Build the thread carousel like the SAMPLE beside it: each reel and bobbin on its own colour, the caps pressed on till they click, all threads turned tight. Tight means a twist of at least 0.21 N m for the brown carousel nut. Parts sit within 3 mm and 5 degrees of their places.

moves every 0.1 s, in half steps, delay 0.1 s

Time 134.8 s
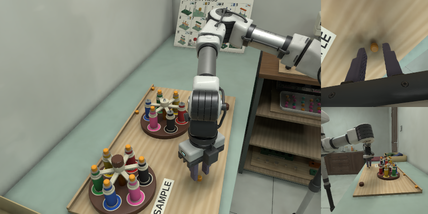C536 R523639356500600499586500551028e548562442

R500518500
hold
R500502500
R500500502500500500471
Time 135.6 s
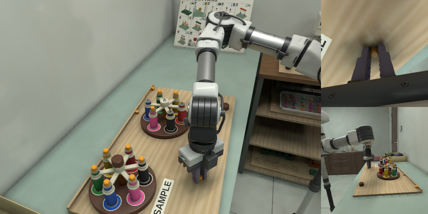C536 R523642356500600499586500551013e547565441

hold
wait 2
R500486500
R498466502
R496436513
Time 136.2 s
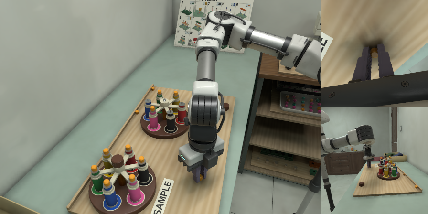C536 R523640356500600499586500551013e547564441

R491414526
R484408546
R479418563
R474434578
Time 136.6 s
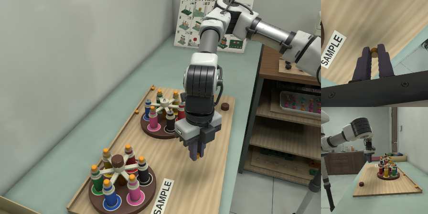C536 R520623363500600499586500551013e552557446

R472450587
R467470596
R466490600
R464500602
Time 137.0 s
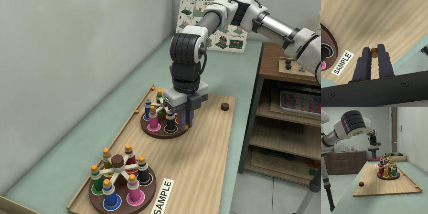C536 R513614382500600499586500551013e563554456

R464502600
R468502591
R474504576
R483506548
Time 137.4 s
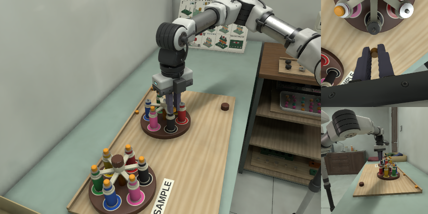C536 R506614402501600499586500551013e571557464

R492508522
hold
R500502502
R500500500
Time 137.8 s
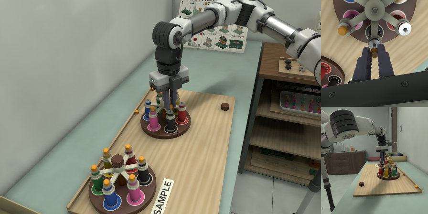C536 R505616407500600499586500551013e573558466

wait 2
R498504500
R498508500
R498514500
R500518500
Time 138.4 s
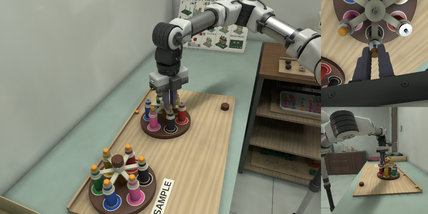C536 R505616407500600499586500551013e573558466

R500516500
R500510500500500500513
R500506500
hold
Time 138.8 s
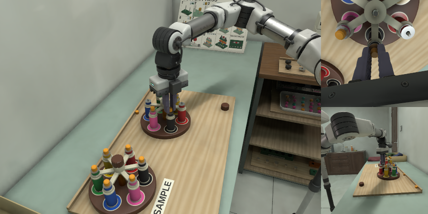C536 R505619407500600499586500551013e572560467

hold
hold
hold
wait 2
R500486500
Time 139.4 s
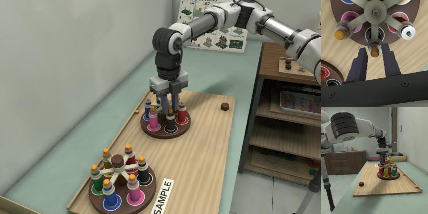C536 R505620407500600499586500551026e572560467

R498472502500498500503
R496464513500492500500
R495466527500486500500
R488478555500480500500
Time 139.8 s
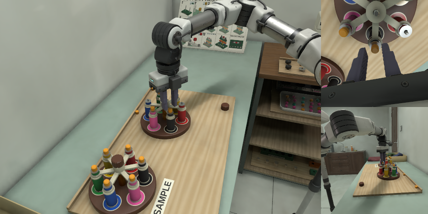C536 R504615408500600499585500553026e573558467

R483492581500476500500
R480500597500476500500
R478500602500474500500
R478498602500474500500
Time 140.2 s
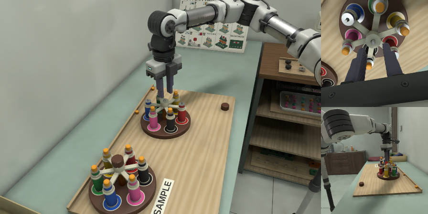C536 R501612423500600499575500566029e578559470

R478498602500474500500
R477500602500474502500
R478504602502474502500
R480518599502476500500
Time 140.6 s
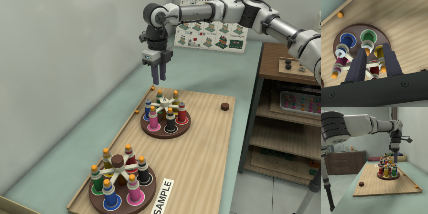C536 R496612445500600498562501579029e582562473

R479534595502476500500
R480552587500478500500
R481564581500480502500
R485572570500478502500
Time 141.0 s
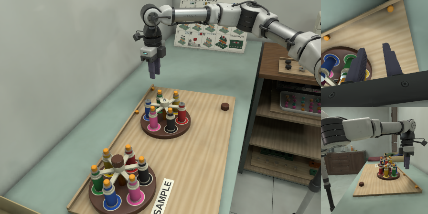C536 R492619465501600499547501588029e581567474

R487572561502478502500
R491554540502484500500
R495532517
R497514505
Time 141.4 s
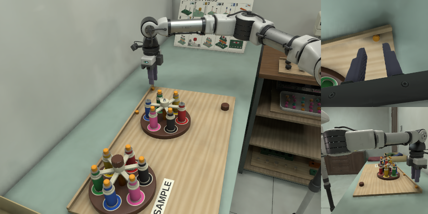C536 R489633477501600499534501594029e579575474

R498506502500498502500
hold
R500500500500500500500
hold
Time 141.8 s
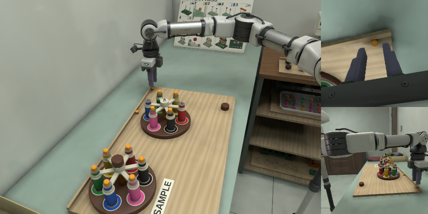C536 R489635478500600499533501595029e579576474

hold
R502504498
R504512497
R504526499
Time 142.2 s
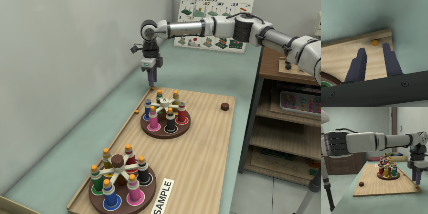C536 R489635478500600499533501594029e579576474

R502534502
R502528502
R500518500
hold
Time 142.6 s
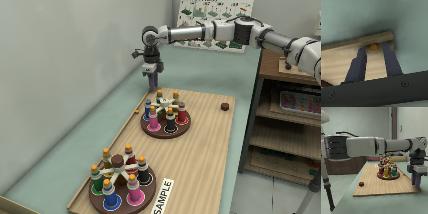C536 R490641478500600499533501594029e580579474

R500504500
hold
R500500500500500500471
hold
R500500500
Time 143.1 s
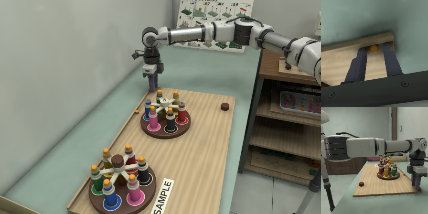C536 R490642478500600499533501594029e580580474

hold
hold
hold
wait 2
R500484500
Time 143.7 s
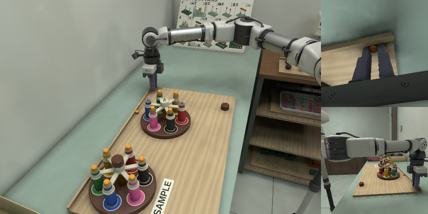C536 R490642478500600499533501594013e580580474

R502464498
R499436486
R498414470
R499408449
